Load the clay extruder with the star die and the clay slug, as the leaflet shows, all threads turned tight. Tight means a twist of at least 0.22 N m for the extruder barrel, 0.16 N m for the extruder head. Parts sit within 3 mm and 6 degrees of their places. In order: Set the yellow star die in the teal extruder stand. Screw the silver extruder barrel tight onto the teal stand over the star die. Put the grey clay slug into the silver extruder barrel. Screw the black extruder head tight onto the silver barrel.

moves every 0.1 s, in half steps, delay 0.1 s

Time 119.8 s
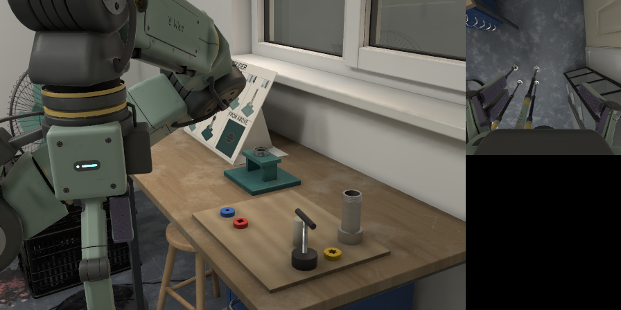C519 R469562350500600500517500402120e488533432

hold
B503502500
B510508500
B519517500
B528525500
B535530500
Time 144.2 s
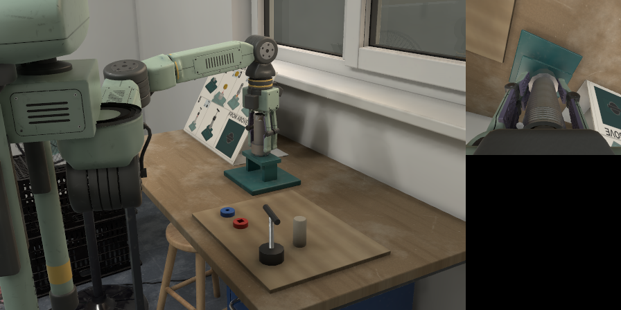C519 R516606582500600500440500580050e440556534

R504504500500606500500
R504504500500608500500
R504504500500608500500
R504502500500608500500
R504502500499610498500
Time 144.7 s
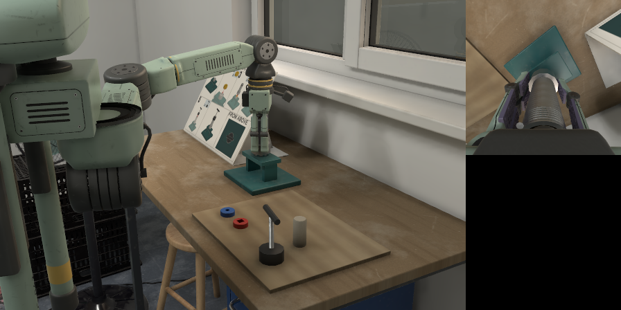C519 R516606582500600500525500597050e440558535

R504502500499610498500
R504502498500606500500
R504502498500608500500
R504502498500608500500
R504502498500608500500
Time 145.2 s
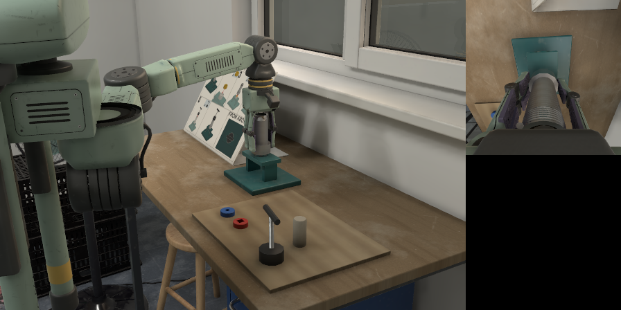C519 R516606582500600500595500530050e440560535

R504502498500608500500
R504500498500606500500
R502500499500604500500
R502500499500580500500
R502502499500552500511
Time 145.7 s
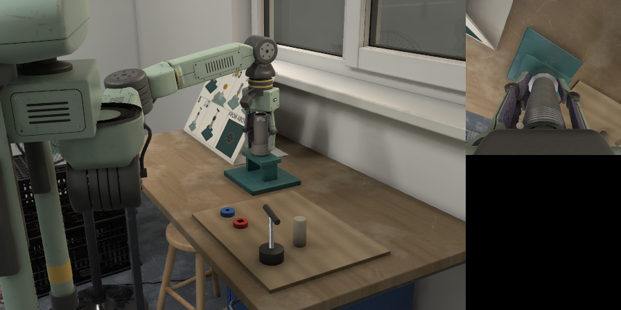C519 R516607582500600500576500435050e440561535

R502502499500528500500
hold
hold
hold
hold
R500500500500454500500
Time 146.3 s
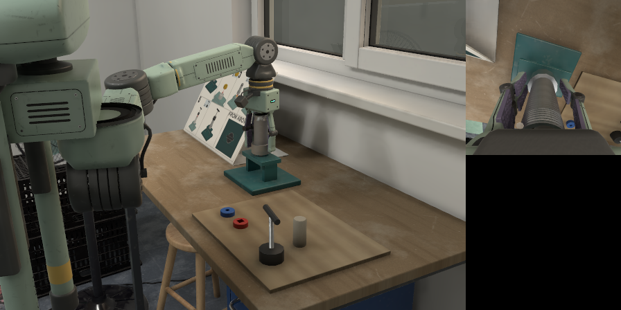C519 R516607582500600500567500426061e440561535

R500500500500408500500e500502500
R500498500500392500500
R500500500500390500500
R500500500500390500500
R500500500500390500500
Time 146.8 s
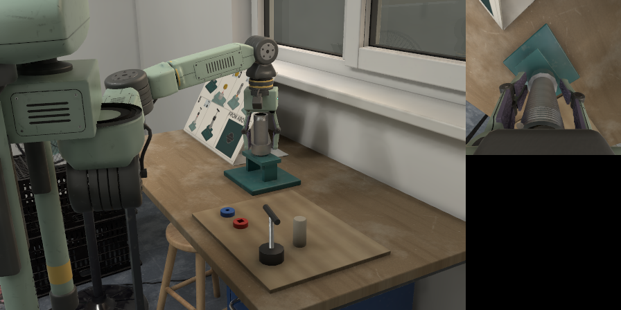C519 R516607582500600500600500503061e441561535

R500500500500392500500
R500500500499390498500
R500500500499392498500
R500500500500390500500
R500500500500388500500
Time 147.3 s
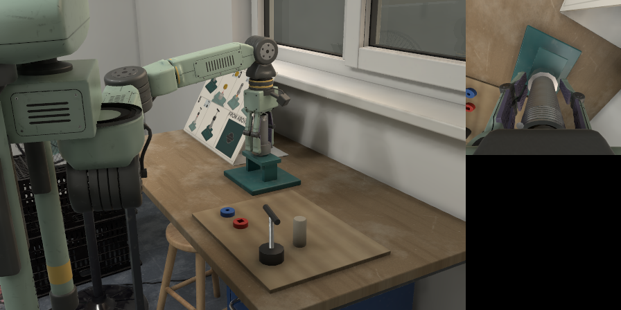C519 R516607582500600500557500582061e440559535

R500500500500388500500
R498500501500392500500
R500500500500392500500e500500500
R500500500500390500500
R500500500500388500500
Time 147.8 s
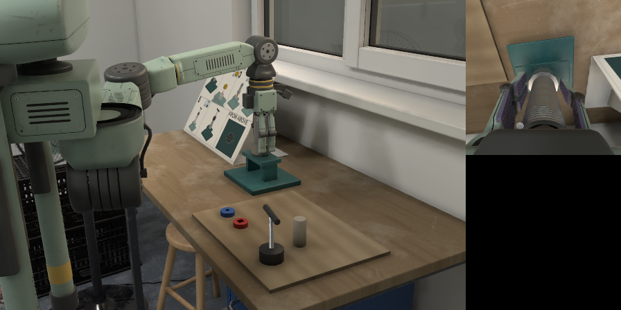C519 R516607582500600500449500586061e440558534

R500500500500388500500
R500500500500390500500
R500500500500392500500
R500500500500388500500
R499500498500392500500
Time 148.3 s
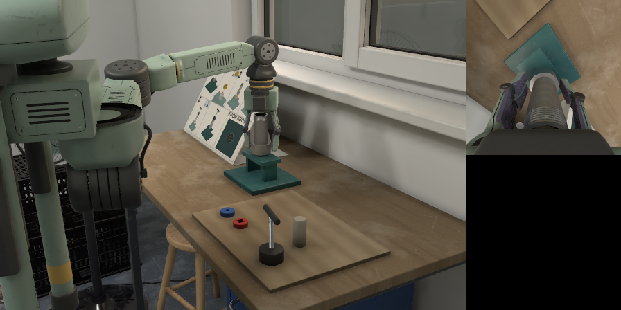C519 R516607582500600500400500507061e441555534

R500500500500400500500
R500498500500436500500
R500500500500478500500
hold
R500500500500500500460
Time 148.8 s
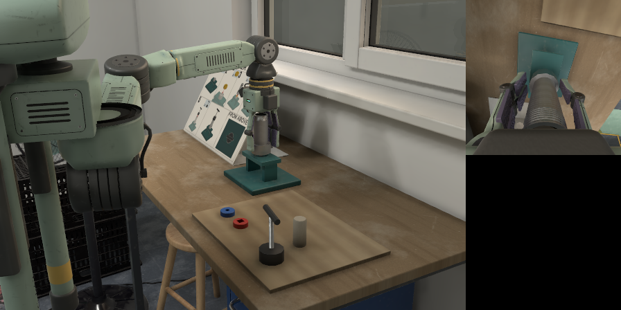C519 R516607582500600500419500441061e441553533

R500500500500500500460
R500500500500500500460
R500500500500500500460
R503500501499500498460
R503500501499500498490
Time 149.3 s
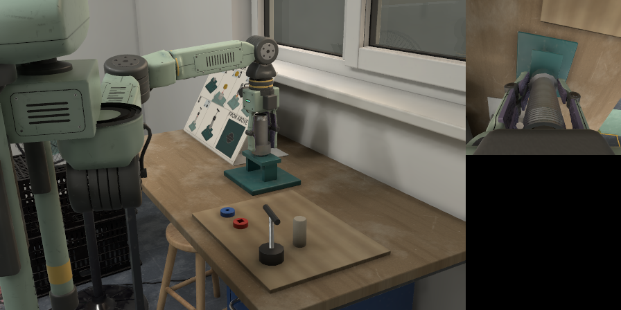C519 R516607582499600500419500441050e441553533

R503500501502508499490
R503500501502548499490
R503500501500588500500
R503500501499608498500
R503500501499612498500
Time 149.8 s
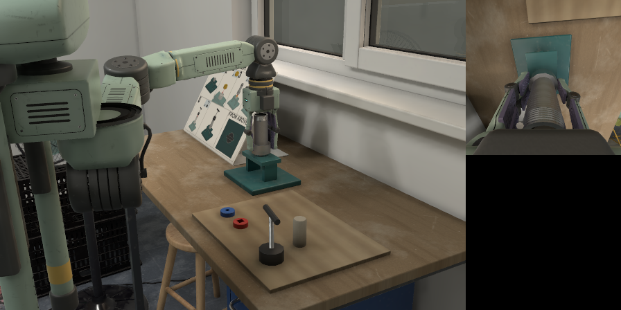C519 R516607582500600500402500482050e440555534

R503500501499612498500
R503500501499612498500
R503500501499612498500
R504500500499612498500
R504500500499612498500
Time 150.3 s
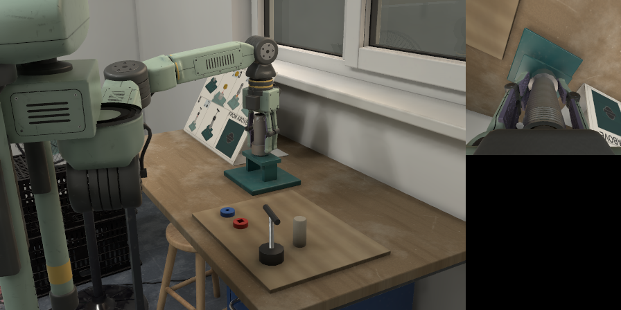C519 R516607582499600500435500576050e440557534

R504500500499612498500
R504500500499610498500
R504500500499610498500
R504500498499612498500
R504500498497614499500
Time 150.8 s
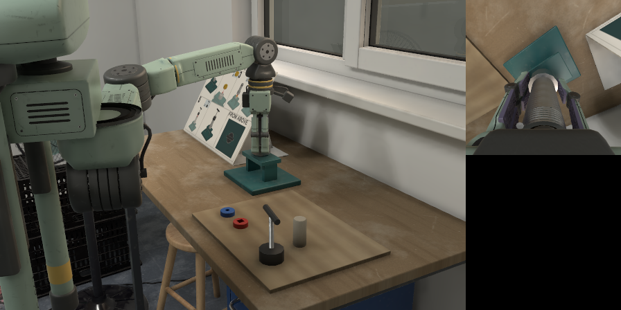C519 R516607582500600501532500595050e440559535

R504500498498614501500
R504500498500612500500
R504500498498612501500
R504500498498612501500
R504500498500612500500
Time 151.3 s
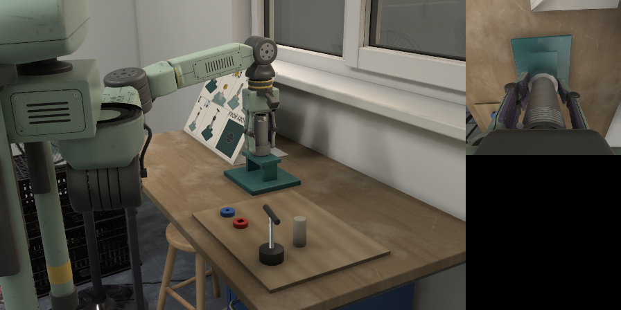C519 R516607582500600500598500518050e440561535

R502500499500606500500
R502500499500584500500
R502500499500556500511
R502500499500526500500
R502500499500510500500
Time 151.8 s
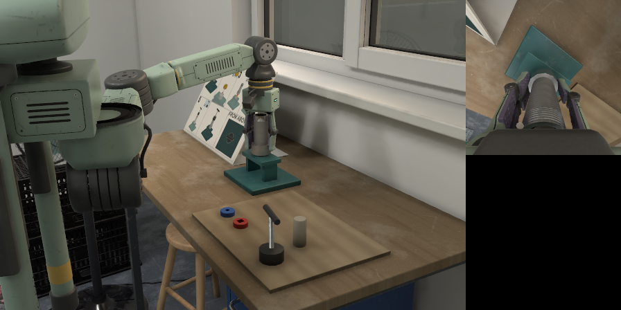C519 R516607582500600500584500446051e441561535

hold
hold
hold
R500500500500452500500
R500500500500406500500
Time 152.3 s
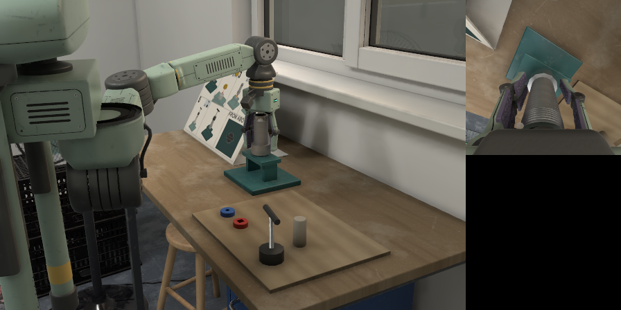C519 R516607582500600500586500448061e441561535

R500500500500390500500
R500500500500390500500e497502499
R500500500500388500500
R500500500500390500500
R500500500500392500500
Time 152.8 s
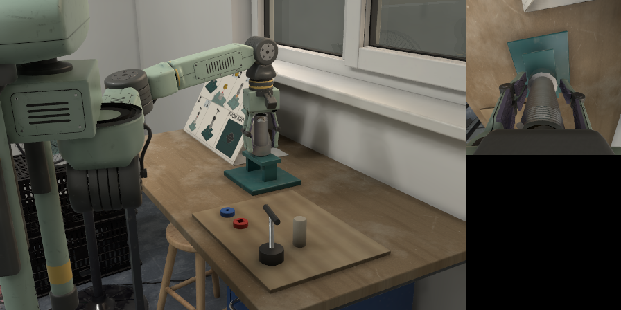C519 R516607582500600500592500539061e440561535

R499500498500390500500
R500500500500390500500
R498500501500392500500
R500500500500392500500
R500500500500388500500
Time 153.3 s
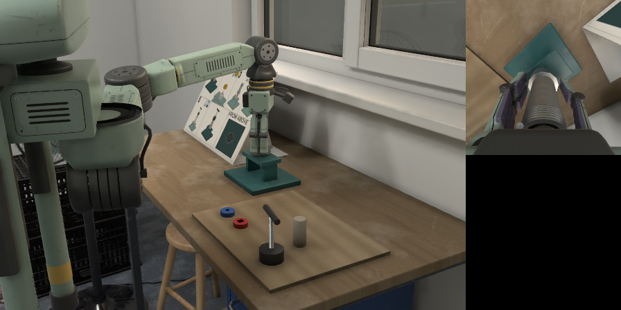C519 R516607582500600500503500600061e440558535

R500500500500390500500
R500500500500392500500
R500500500500392500500
R500500500500390500500
R500500500500390500500
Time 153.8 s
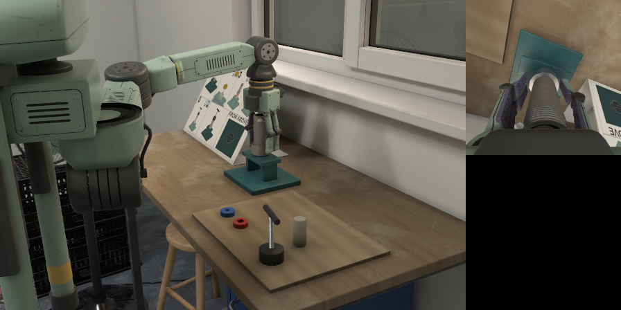C519 R516607582500600500421500561061e441557534

R500498500500390500500
R500500500500390500500e496496497
R500500500500392500500
R500500500500390500500
R500500500500396500500
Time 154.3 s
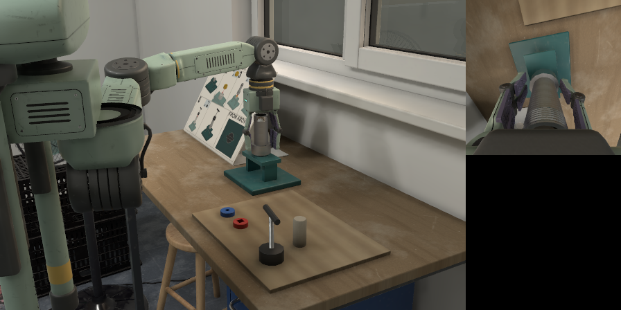C519 R516607582500600500407500462061e441554534

R500500500500438500500
hold
R500500500500498500500
R500500500500500500460
R500500500500500500460
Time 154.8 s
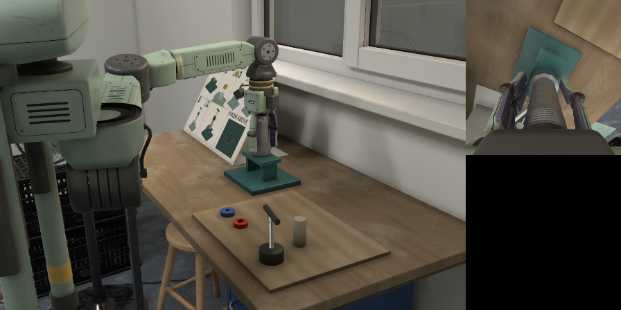C519 R516607582500600500437500423061e441553533

R500500500500500500460
R500500500500500500460
R501500502502500499460
R501500502502500499490
R501500502500508500490
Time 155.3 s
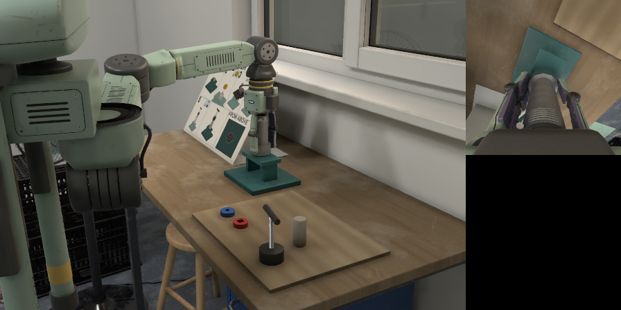C519 R516607582500600500437500423051e440553533

R501500502500548500490
R501500502502588499500
R501500502502608499500
R501500502499612498500
R504500503499610498500
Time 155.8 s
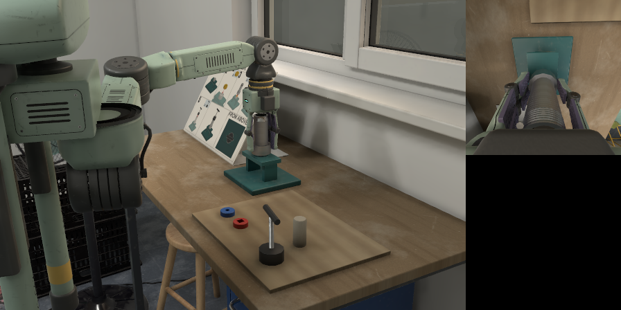C519 R516607582499600500405500468050e440554534

R504500503502612499500
R504500503502612499500
R504500503501612497500
R504500503499612498500
R505500502499612498500
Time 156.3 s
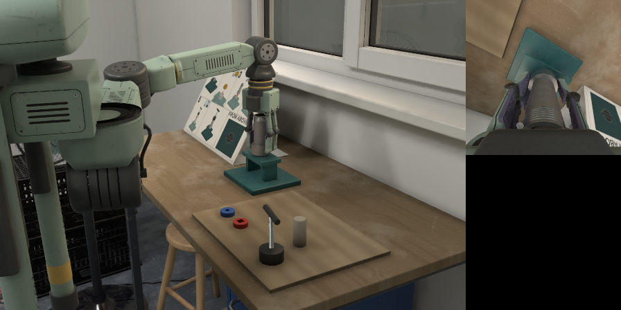C519 R516607582499600500424500565050e440557534

R504500500501610497500
R504500500501612497500
R504500500499612498500
R504500500499612498500
R504500498499612498500
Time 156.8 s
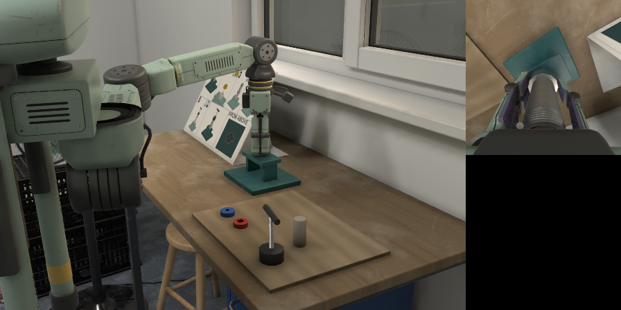C519 R516607582500600500518500598050e440559535

R504500498498612501500
R504500498498614501500
R504500498498614501500
R504500498498610501500
R503500496498606501500
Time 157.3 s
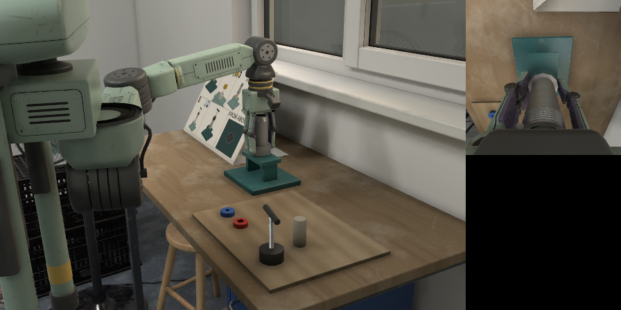C519 R516607582500600501597500524050e440561535

R503500496498586501500
R501500497500554500510
R501500497500528500500
hold
hold
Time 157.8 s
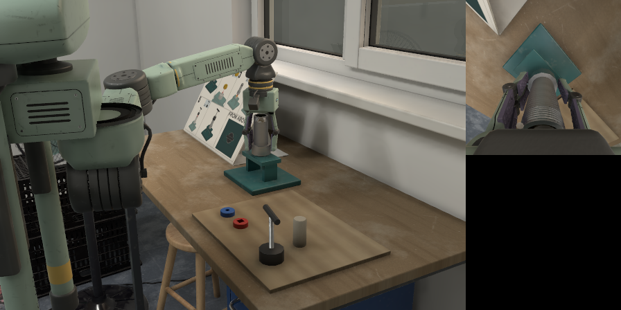C519 R516607582501600500595500469058e440561535

hold
hold
R500500500500454500500
R500500500500408500500
R500500500500392500500e500502500
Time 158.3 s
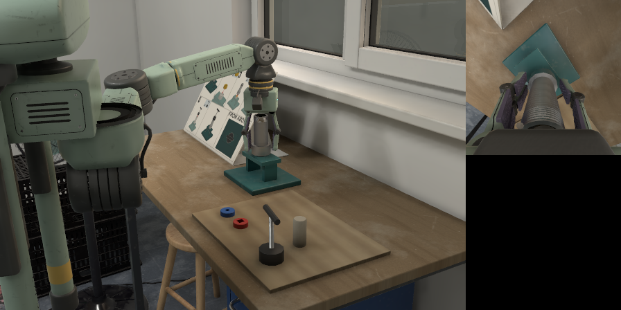C519 R516607582500600500600500492060e440561535

R500500500500394500500
R500500500500394500500
R500500500500392500500
R500500500500390500500
R500500500500394500500
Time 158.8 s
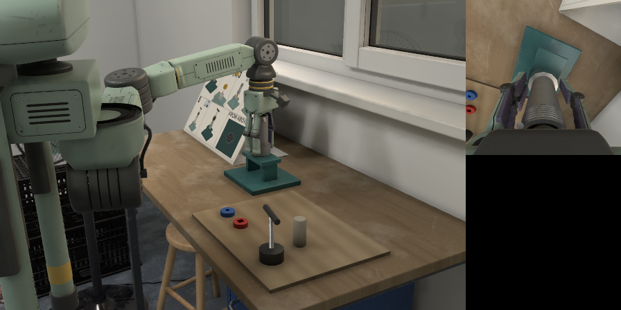C519 R516607582500600500550500587060e440560535

R500500500499394498500
R500500500499392498500
R500500500500392500500
R500500500500392500500
R500500500500394500500
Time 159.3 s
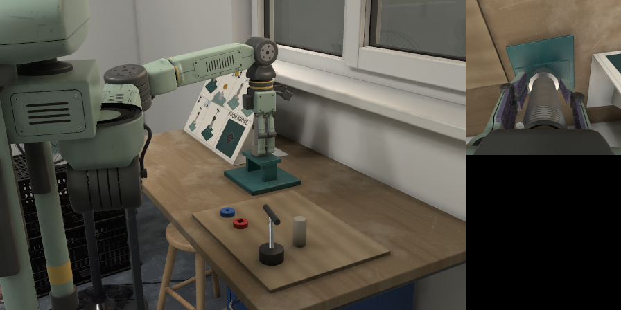C519 R516607582500600500462500592060e440558535

R500500500500392500500
R500500500500392500500
R500500500500392500500
R500498500500392500500
R500500500500394500500e500498500
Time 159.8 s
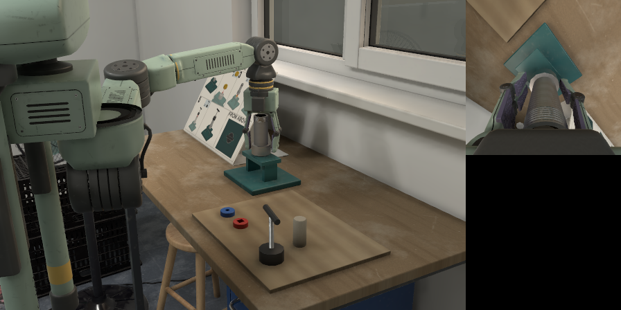C519 R516607582500600500400500505060e440555534

R500500500500392500500
R500500500500392500500
R500500500500394500500
R500500500499400498500
R500500500500436500500
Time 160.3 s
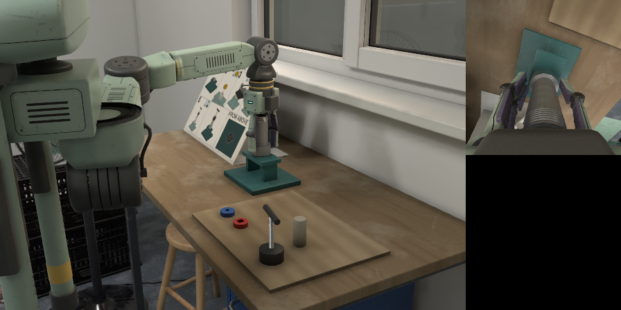C519 R516607582500600500442500419060e440553534

hold
hold
R500500500500500500460
R500500500500500500460
R500500500500502500460
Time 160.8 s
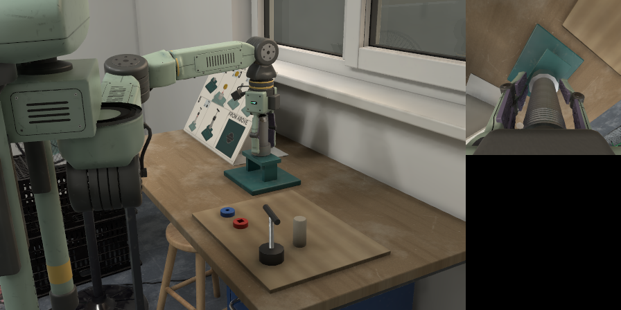C519 R516607582500600500451500413057e441553533

R500500500500502500460
R501500502499500498490
R500500500499500498490
R500500500500508500490
R500500500500546500500
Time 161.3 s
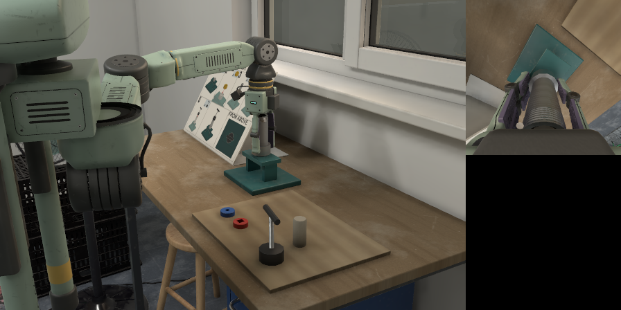C519 R516607582500600500449500414050e440553533

R501500502500586500500
R501500502500604500500
R501500502502610499500
R501500502502610499500
R501500502502610499500
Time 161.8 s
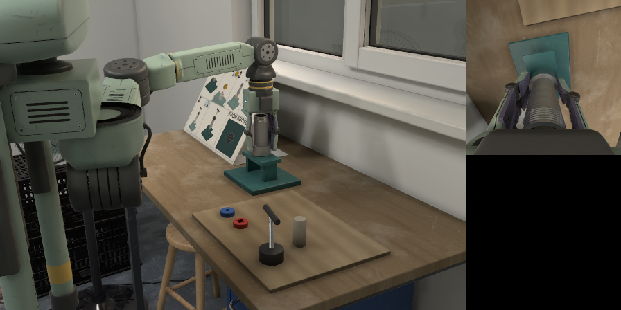C519 R516607582500600500402500482050e440555534

R503500501500608500500
R504500503500612500500
R504500503500610500500
R504500503501610497500
R504500503501610497500
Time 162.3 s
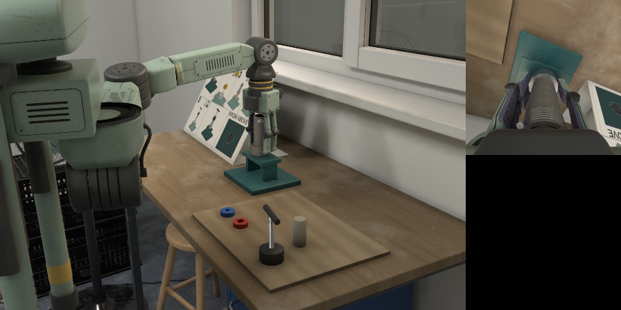C519 R516607582499600500443500582050e440558534

R505500502499608498500
R504500500499610498500
R504500500499610498500
R504500500499610498500
R504500500499610498500
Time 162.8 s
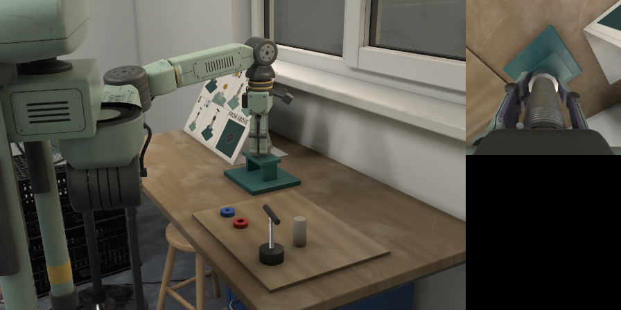C519 R516607582500600500543500590050e440559535

R504500500499608498500
R504500498500610500500
R504500498500610500500
R504500498498612501500
R504500498498610501500
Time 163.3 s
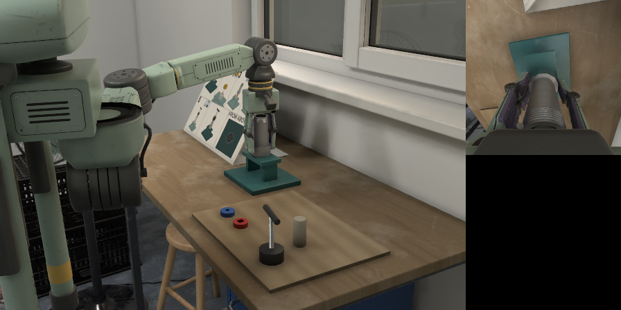C519 R516608582500600501598500519050e440561535

R503500496500604500500
R503500496500588500500
R501500497500564500500
R501500497500536500500
hold
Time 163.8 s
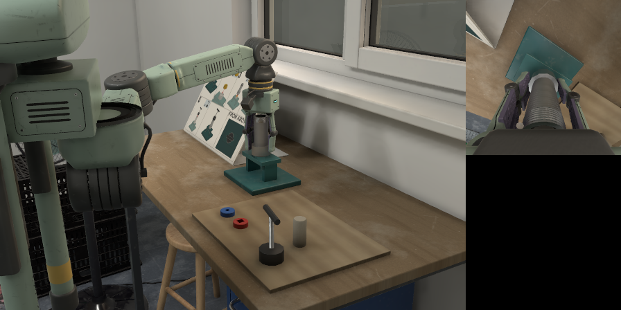C519 R516608582500600500584500445050e440562535

hold
R501500497500508500512
hold
hold
hold
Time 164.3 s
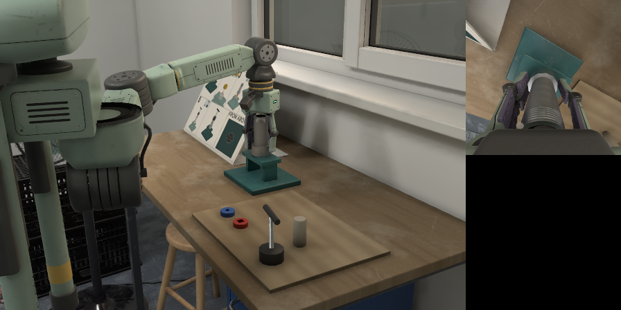C519 R516608582500600500582500442058e440562535

hold
hold
R493492490500498500500
R482486478498496501500
R471482461500494500500
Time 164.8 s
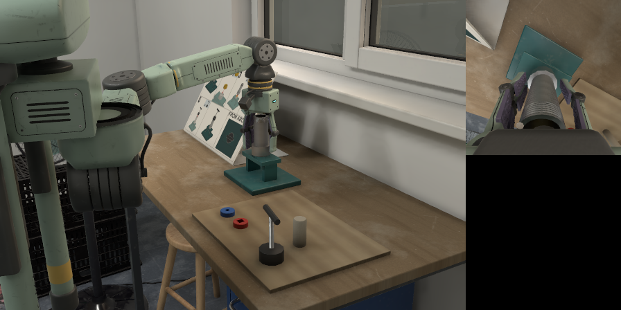C519 R515607581500600500582500442062e439562535

R465484444500494500492
R463486422500492500500e434476484
R469488408498490501500e436468479
R478490399498490501500e448478481
R489492394498490501500
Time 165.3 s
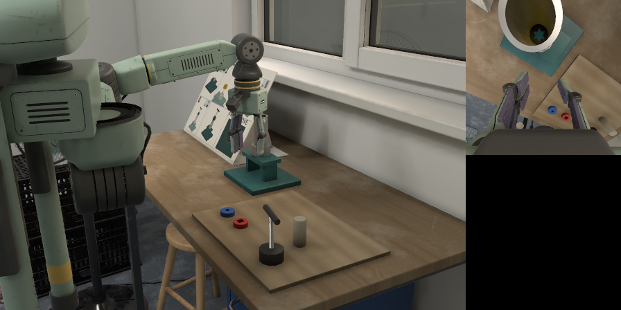C519 R506602558500600501586501449054e421556530

R502494396496490500500
R511494396496488500500
R520496398498488501500
R528498396498490501500
R537500399498490501500
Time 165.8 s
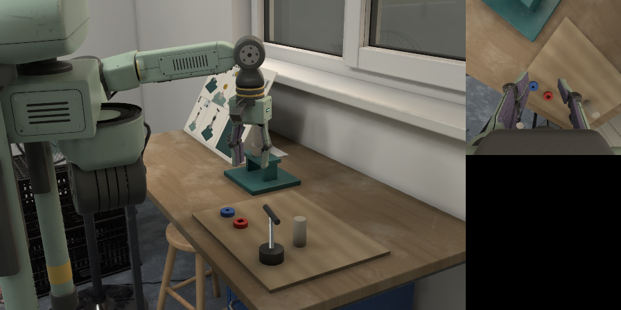C519 R509601532500600501591500458054e418553529

R540502402497490499500
R545502402497490499500
R548504404498490501500e567494513
R550506408498490501500
R550508412497490499500
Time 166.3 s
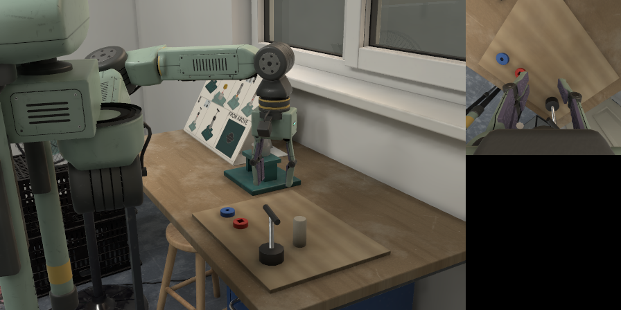C519 R520602506499600501594501467054e432549531

R544510422499490498500
R537514435499492498500
R525516456499494498500
R515516472
R507510487
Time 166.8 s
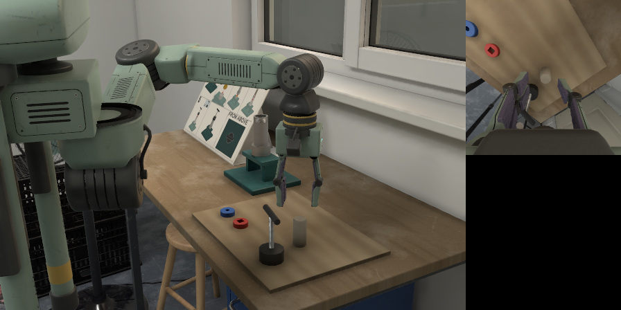C519 R530605489500600501597500474054e450546531

hold
hold
hold
R500510500
R499524498500500500486
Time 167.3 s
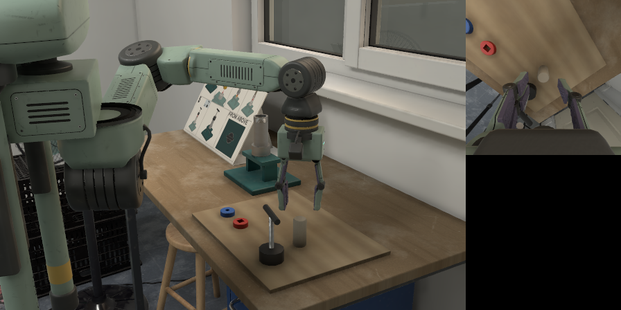C519 R530607487500600500597500474054e451546531

R499532498
R500534500
R502528499
R500518500
R500508500
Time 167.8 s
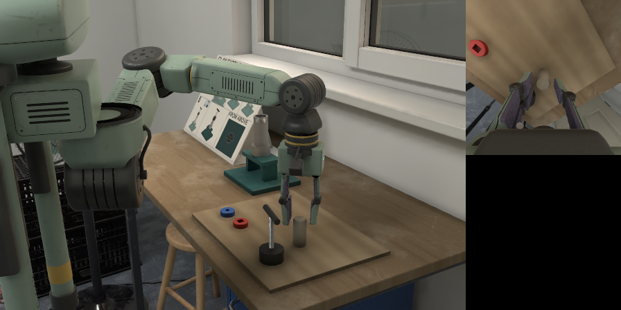C519 R530614487500600500597500474040e452549532

hold
hold
R500498500500500500485
hold
hold
hold
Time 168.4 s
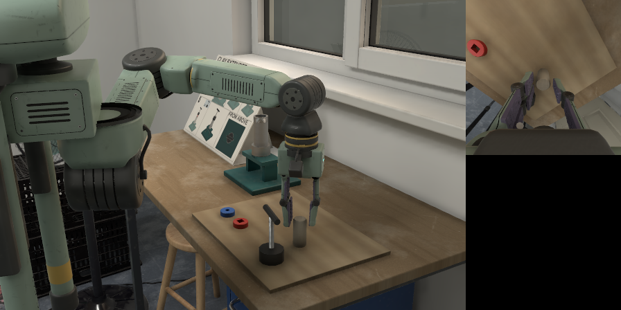C519 R530615487500600500597500474033e452550533

hold
R500500500500500500497
hold
hold
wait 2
R498488505500498500500
